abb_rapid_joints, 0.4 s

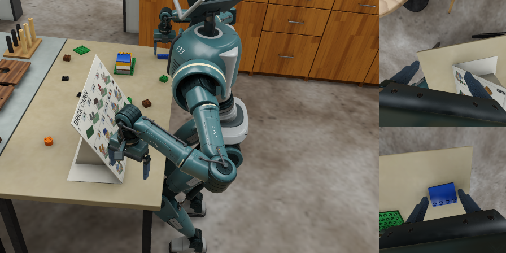R joints 109 121 -119 117 -105 83 81, 213 -528 789, 1 0 -100, -99 -14 -1, 73. L joints -48 68 61 134 87 -108 92, 249 419 899, -1 0 -100, 92 -40 -1, 110. Torso joints 317. Base. Camera 117 1258 1802, -4 -76 -64, -99 -3 10
T_ROB_R: MoveAbsJ [108.9,121.5,-118.7,117.2,-104.5,83.1,80.9], vmax, fine, tool0;
T_ROB_R: g_MoveTo 72.7;
T_ROB_L: MoveAbsJ [-48.0,68.2,60.5,133.9,86.5,-107.9,91.9], vmax, fine, tool0;
T_ROB_L: g_MoveTo 110.0;
Set_torso [316.6];
Set_base [0.0,0.0,0.0];

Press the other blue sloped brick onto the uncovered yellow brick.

T_ROB_R: MoveAbsJ [110.2,121.5,-121.9,116.6,-106.0,81.4,81.1], vmax, fine, tool0;
T_ROB_R: g_MoveTo 55.7;
T_ROB_L: MoveAbsJ [-48.1,68.1,60.4,133.9,86.4,-107.7,91.9], vmax, fine, tool0;
Set_torso [317.7];
Set_base [-0.1,0.1,0.0];
